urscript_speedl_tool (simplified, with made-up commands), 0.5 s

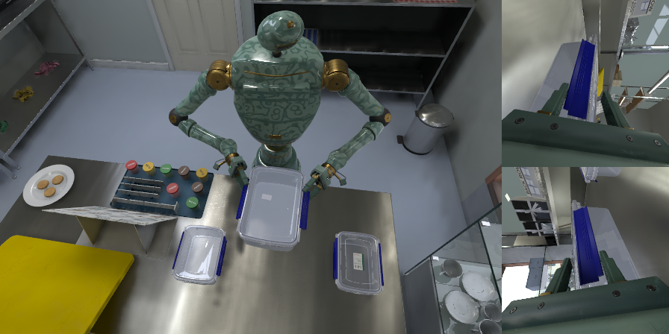R -100 1090 664, 38 18 -91, -30 95 6, 50. L 168 1086 610, -68 18 -71, -31 -95 5, 59. Base. Camera 1204, -5 82 57, 100 7 0

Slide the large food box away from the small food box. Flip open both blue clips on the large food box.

right: speedl(in_tool([0.022, -0.057, -0.016, 0.00, 0.00, 0.00]), a=5)
right: rq_move(115)
left: speedl(in_tool([0.023, 0.057, -0.017, 0.00, 0.00, 0.01]), a=5)
left: rq_move(116)
set_base([0.000, 0.000, 0.000])
